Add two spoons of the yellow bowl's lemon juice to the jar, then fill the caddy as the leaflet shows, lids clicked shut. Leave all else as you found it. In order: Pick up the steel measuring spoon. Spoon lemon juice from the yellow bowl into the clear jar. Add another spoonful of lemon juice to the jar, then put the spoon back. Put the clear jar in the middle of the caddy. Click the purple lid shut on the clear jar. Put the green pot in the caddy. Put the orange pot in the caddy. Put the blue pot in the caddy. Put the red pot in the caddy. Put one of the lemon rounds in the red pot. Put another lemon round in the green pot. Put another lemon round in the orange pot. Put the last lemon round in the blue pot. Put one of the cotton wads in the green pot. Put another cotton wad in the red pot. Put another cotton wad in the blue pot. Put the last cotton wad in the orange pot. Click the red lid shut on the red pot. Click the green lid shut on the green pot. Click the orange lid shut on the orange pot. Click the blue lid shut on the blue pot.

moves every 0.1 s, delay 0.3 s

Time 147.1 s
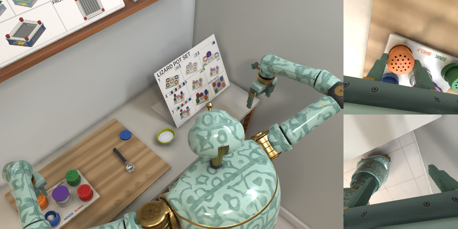C550 R597755483500600500581500558110e645690430 L369784377499600500563500578053e410741319

L500510500
L500504500
L500498500
L500499500
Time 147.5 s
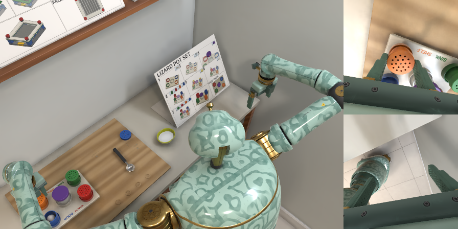C550 R598755483500600500581500558110e645690430 L369785377499600501563500578053e410741319

L501502500
hold
hold
L500502500500501499500
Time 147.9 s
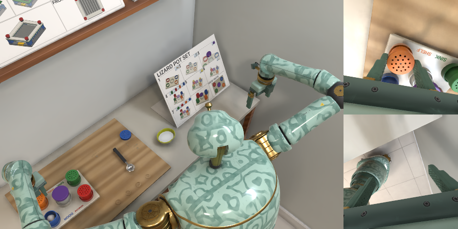C550 R597755483500600500581500558110e645690430 L369785377500600500563500578053e410741319

hold
hold
L501501500499500500511
L501499500
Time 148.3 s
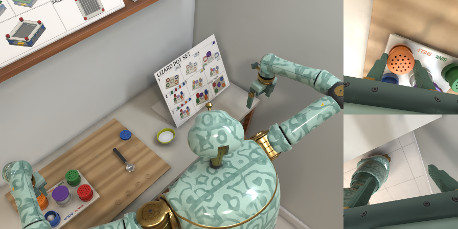C550 R597755483500600500581500558110e645690429 L369785377500600501563500578053e410741319

L500490500500500500500
L501480501
L507469507
L515466516499500499500
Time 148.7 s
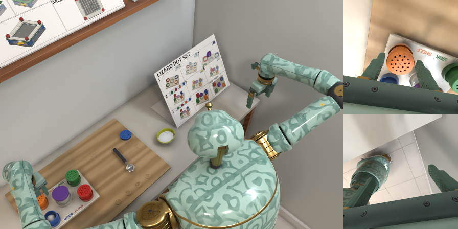C550 R597755483500600500581500558110e645690429 L369785378500600500563500578064e410741319

L524478527
L532496536498501498503
L535506540
L536508540499501498500
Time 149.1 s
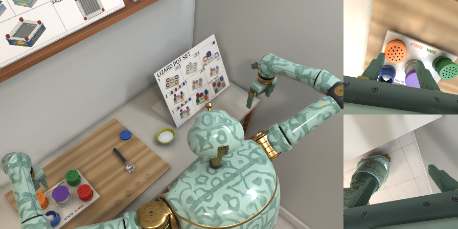C550 R597755483500600500581500558110e645690429 L372773381500600500563500578064e409738322

L537507540499501497500
L536507540499501497500
L536508540499500498500
L536508540499500498500
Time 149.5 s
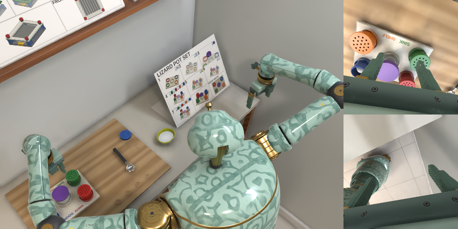C550 R597755483500600500581500558110e645690430 L386774398502600497564501577067e408737333

L536507541499501498500
L536507540499501498503e508505540
L536508540499501498500e511506541
L536509540499501498500e514505541
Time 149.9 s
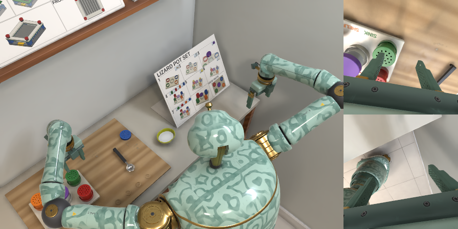C550 R597755483500600500581500558110e645690429 L402777415506600495564500577067e408738348

L536508540499501498500e517503541
L536507539499501498500e520503541
L535507540e523503541
L535508540499500499503e528503541
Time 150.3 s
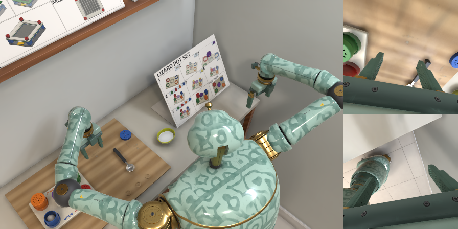C550 R597755483500600500581500558110e645690429 L417781433509599492565500576070e413739366

L535508540499500498500e532503541
L534507538499501498500e536502540
L526505529
L517503519
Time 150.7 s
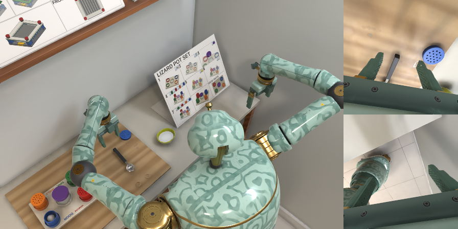C550 R597755483500600500581500558110e645690429 L433784450511599490566501575073e424740384

L508501509501500500500
hold
hold
hold
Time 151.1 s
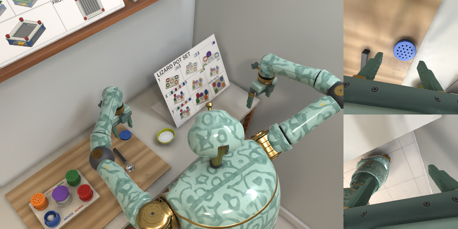C550 R597755483500600500581500558110e645690430 L445787463513598488567501575073e437740398

L499504500
L499509500
L499515500
L499518500
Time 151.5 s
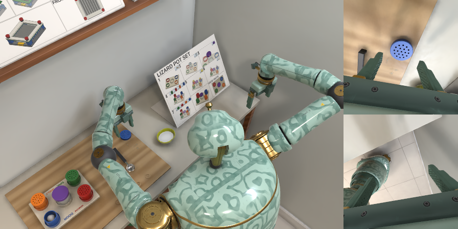C550 R597755483500600500581500558110e645690430 L445787464513599488567500575073e437740398

L500517500
L500511500
L500505499
hold
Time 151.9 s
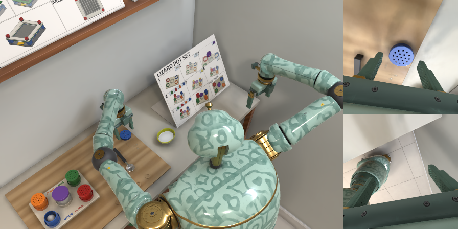C550 R597755483500600500581500558110e645690430 L445793464513598488567500575073e438744398

hold
L500500500500500500460
L500500500500500500460
L500499500500500500460
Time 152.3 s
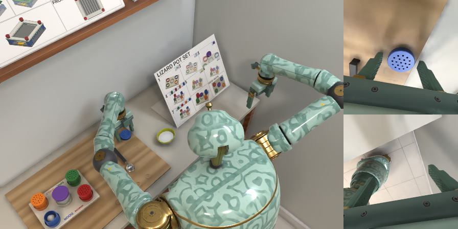C550 R597755483500600500581500558110e645690430 L445796464513598488567500575073e438746398

L500499499500500500490
L500498499500500500490
L499491498500500500490
L497483494
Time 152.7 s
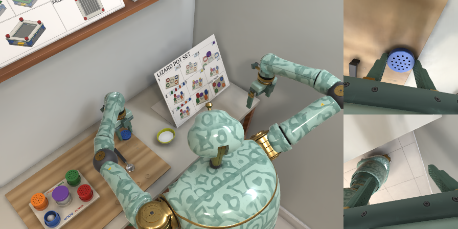C550 R597755483500600500581500558110e645690430 L444796464513598488567500575053e438746398

L490478481
L482478468
L477482459
L475487454
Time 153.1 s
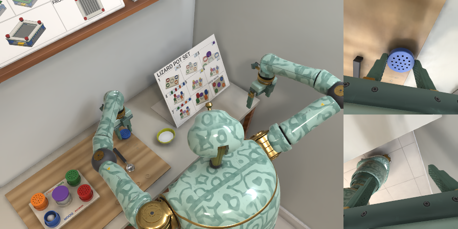C550 R597755483500600500581500558110e645690430 L444793463513599489567500575053e436744397

L474489453499501499500
L474490453
L474490453e478497456
L474490454
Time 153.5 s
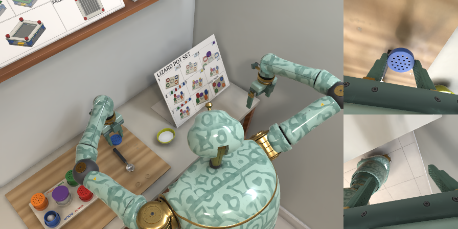C550 R597755483500600500581500558110e645690430 L435785447512599489567500575053e422741382

L473490454
L474490453
L474490453
L474490454
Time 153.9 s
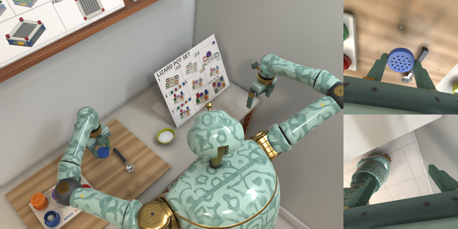C550 R597755483500600500581500558110e645690429 L424781428513599489567499574053e412739362

L474490454499501500500
L474490454
L474489454
L473490453
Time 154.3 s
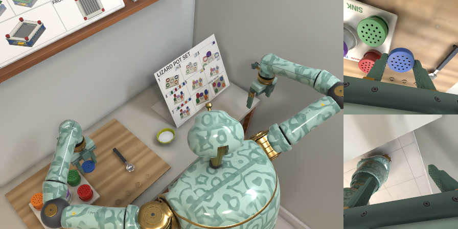C550 R597755483500600500581500558110e645690429 L412776408513599489567499574053e408736343

L473490454
L474490454
L474490454
L474493455
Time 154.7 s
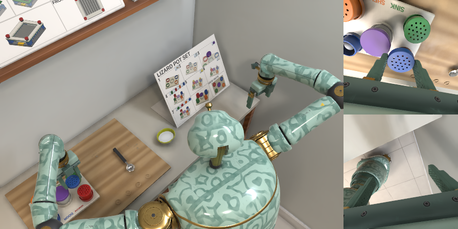C550 R597755483500600500581500558110e645690429 L401772388513599489568499573053e409733325

L477507460
L482521469
L490525482
L497521494500501500500
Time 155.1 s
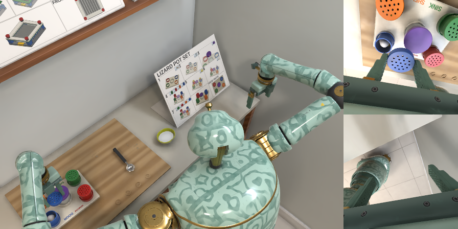C550 R597755483500600500581500558110e645690429 L390768369513599489568499573053e412732311

L500511499
L500503500
hold
hold
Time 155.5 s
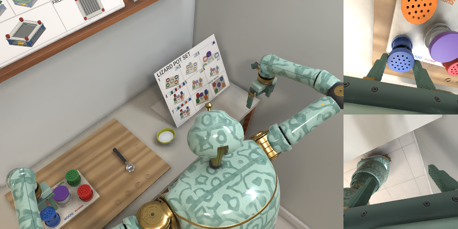C550 R597755483500600500581500558110e645690429 L385778360513598488568500573053e415735305

hold
hold
L501500500
hold
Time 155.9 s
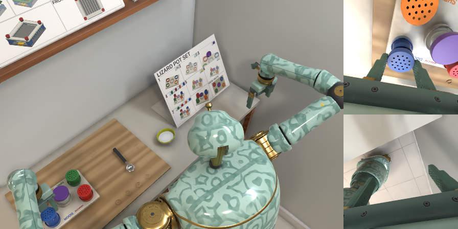C550 R597755483500600500581500558110e645690429 L385778360513598488569499573053e415735305

L501499500
hold
hold
hold
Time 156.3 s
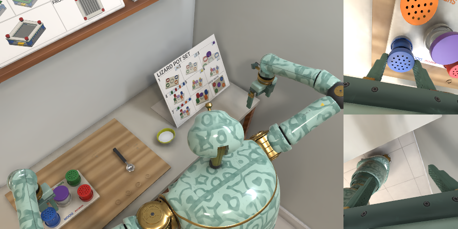C550 R597755483500600500581500558110e645690429 L385779360513598488569499573053e415735305

L500504500
L500509500
L500511500
L500511500
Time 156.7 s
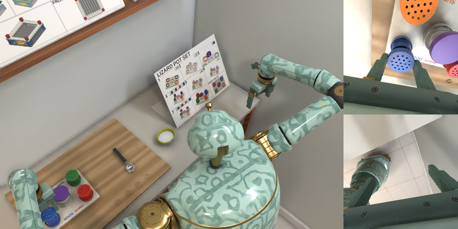C550 R597755483500600500581500558110e645690429 L385778360513598488569499573053e415735305

L500509500
L500506500
hold
hold
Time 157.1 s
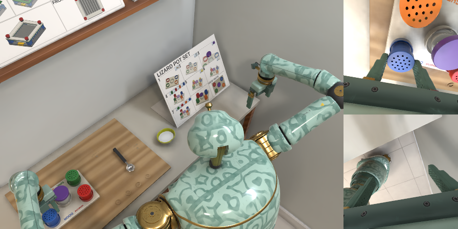C550 R597755483500600500581500558110e645690429 L385783360513598488569499573053e415735305

L500503500500500500500
hold
hold
L500508500
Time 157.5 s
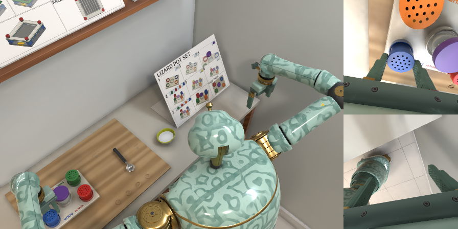C550 R597755483500600500581500558110e645690429 L385784360513598488569500573053e415736305

L500512500
hold
L500510500
L500504500
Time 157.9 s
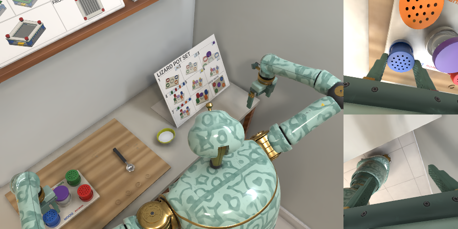C550 R598755483500600500581500558110e645690429 L385784360512599489568500573053e415736305

L500499500
hold
L501501500
L501502499
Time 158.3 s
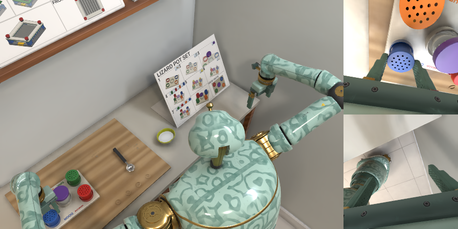C550 R598755483500600500581500558110e645690430 L385784360512599488568500573053e415736305

hold
hold
L501501500500500500511
L501499500
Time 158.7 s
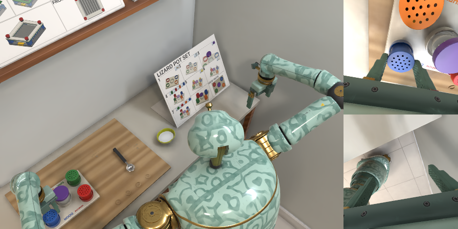C550 R597755483500600500581500558110e645690429 L385784360512599489569500573053e415736305

L500493499
L500485500
L500473500
L500464500
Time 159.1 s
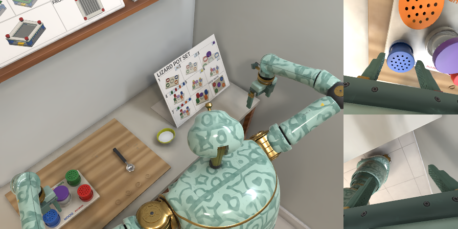C550 R597755483500600500581500558110e645690429 L385784360512599488569500573064e415736304

L500467500
L500474500
Re501500500 L500478500e498490505
Re501500500 L500479500e500484503
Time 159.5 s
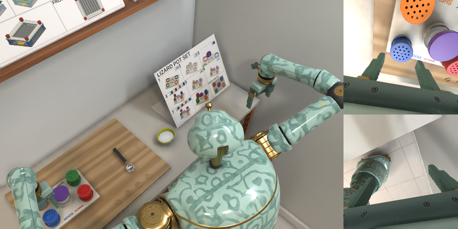C550 R597755483500600500581500558110e645690429 L385774360512599489569500573064e414734305

Re500500501 L501481499e501480501
Re500500500 L501485499e502481500
L500491499e501488501
hold
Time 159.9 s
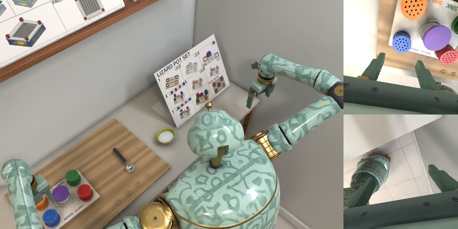C550 R597755483500600500581500558110e645690429 L385763361512599489569500573064e414730307

hold
hold
hold
hold
